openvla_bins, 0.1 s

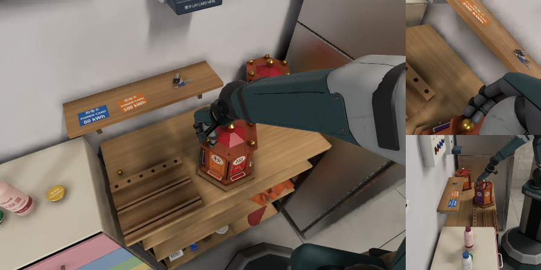R 14 12 662, 8 68 73, -52 -59 61, 26, tips 15 26 124, 24 67 125, 7 67 125. Base. Camera 730, -1 -60 -80

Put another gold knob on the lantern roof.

128 126 125 128 128 128 71 128 128 128 128 128 128 128 128 128 128 128 128
